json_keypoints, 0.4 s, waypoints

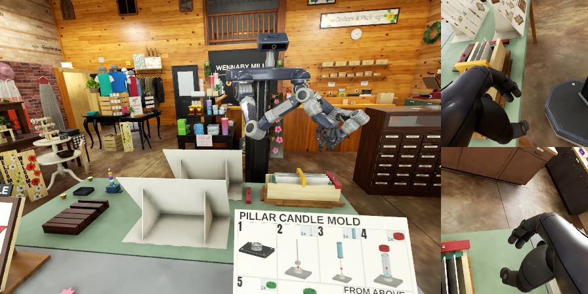R 595 -24 1171, 0 0 -100, 91 42 1, 39, tips 15 20 124, 23 74 126, 7 74 125, -10 41 66, -21 39 60. L 393 177 1055, -35 0 -94, 0 100 -1, 38, tips 15 -21 124, 24 -73 125, 6 -73 125, -10 -41 66, -22 -39 60. Base. Camera 1290 -734 1446, -91 28 -30, 30 95 -3
{"right": {"points": [594.4, -24.8, 1290.9, 568.0, -36.8, 1170.8, 621.9, -12.1, 1171.1], "thumb": [15.0, 19.7, 124.0], "index": [23.4, 74.0, 125.6], "middle": [6.7, 74.0, 125.4], "ring": [-9.7, 40.6, 65.8], "little": [-21.0, 38.9, 59.7]}, "left": {"points": [435.1, 177.3, 1167.2, 393.4, 205.7, 1054.6, 393.1, 148.1, 1054.9], "thumb": [14.9, -20.5, 124.5], "index": [23.8, -73.1, 125.5], "middle": [6.1, -73.2, 125.3], "ring": [-9.8, -40.5, 65.9], "little": [-21.5, -39.1, 59.7]}, "base": [0.0, 0.0, 0.000]}

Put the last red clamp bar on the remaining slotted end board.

{"right": {"points": [593.7, -25.5, 1318.8, 567.5, -37.5, 1198.6, 621.1, -12.9, 1199.0], "thumb": [14.9, 20.1, 123.9], "index": [23.3, 74.1, 125.6], "ring": [-9.8, 40.7, 65.6], "little": [-20.7, 38.8, 59.7]}, "left": {"points": [435.3, 176.4, 1195.9, 393.5, 204.9, 1083.3, 393.3, 147.2, 1083.6], "thumb": [15.0, -20.3, 124.5], "middle": [6.1, -73.3, 125.3], "ring": [-9.8, -40.6, 65.3], "little": [-21.3, -39.1, 59.8]}, "base": [0.1, 0.1, 0.000]}
